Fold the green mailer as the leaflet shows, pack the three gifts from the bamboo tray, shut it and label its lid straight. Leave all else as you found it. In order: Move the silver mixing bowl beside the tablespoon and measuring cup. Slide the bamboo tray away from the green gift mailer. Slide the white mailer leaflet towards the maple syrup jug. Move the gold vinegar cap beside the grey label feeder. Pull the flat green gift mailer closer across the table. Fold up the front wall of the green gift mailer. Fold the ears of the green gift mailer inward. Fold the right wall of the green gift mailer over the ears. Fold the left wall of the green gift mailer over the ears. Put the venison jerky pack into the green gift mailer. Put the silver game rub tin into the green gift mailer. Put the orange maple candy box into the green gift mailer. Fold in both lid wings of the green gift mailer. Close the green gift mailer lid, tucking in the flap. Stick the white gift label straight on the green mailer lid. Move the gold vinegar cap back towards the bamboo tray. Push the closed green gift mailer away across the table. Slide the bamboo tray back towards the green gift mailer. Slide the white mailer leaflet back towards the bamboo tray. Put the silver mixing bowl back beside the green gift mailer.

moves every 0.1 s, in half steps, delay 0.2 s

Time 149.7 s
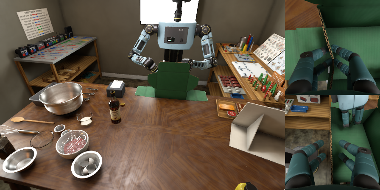C535 R549657527572567482481494402039t519470631i519525631m481526631r481473631e478631606 L579667501493594467402500520000t520502629i519490629m481494628r481506628e644632561

R363480529498544486500 L503528500
R348504534497556481500 L506528500
R342516536496564480500e472458657
R339520536496566480500e497466652
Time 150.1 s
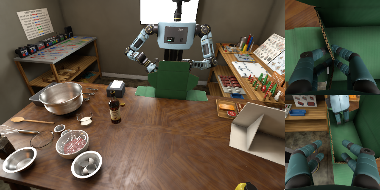C535 R532648530572564474470495405046t519469631i519530631m481531631r481469631e468625616 L578668502493594466402500520000t520503629i519491629m481494628r481506628e644633561

R345522534496564483500e520478635
R384518524498548488500
R431512514
hold
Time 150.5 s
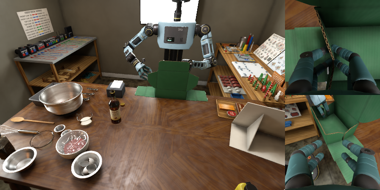C535 R508650535566555449440498420046t519469631i519530631m481531631r481469631e466620639 L578668502493594466402500520000t520503629i519491629m481494628r481506628e644633561

hold
hold
R500502497
R496508501499502498500
